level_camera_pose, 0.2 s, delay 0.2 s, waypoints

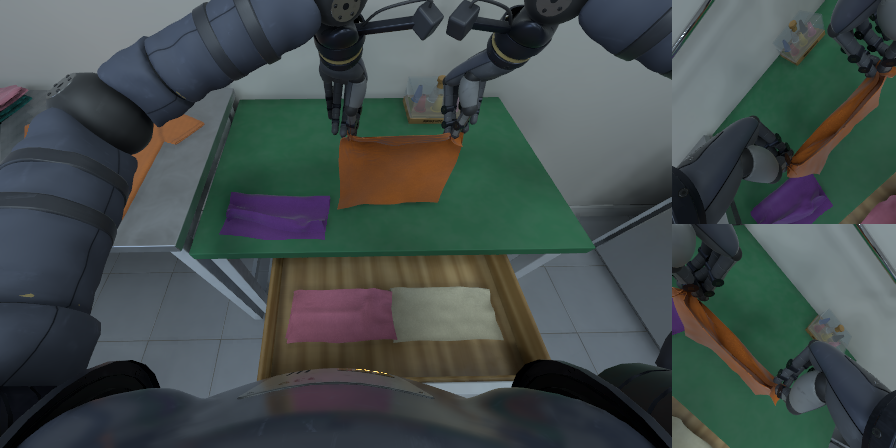R 215 297 397, 7 97 -25, -22 26 94, 0, tips 14 38 122, 21 50 125, 3 54 124, -13 47 122, -27 49 110. L 25 298 395, -5 97 -26, -19 -26 -95, 0, tips 19 -50 119, 22 -57 127, 5 -39 121, -12 -47 122, -28 -83 110. Base. Head 0 57. Camera 1265, 0 84 54, 100 0 0
R554574349507597475478526594000t500500500i500500500m500500500r500500500l500500500 L506574349495597474481474405000t500500500i500500500m500500500r500500500l500500500 B500500500 E500500

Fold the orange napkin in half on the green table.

R555573333507595469478532592000t506533482i497476487m501491496r500501500l500501500 L508573332493595469481469407000t502477485i497531485m500503498 B501500500
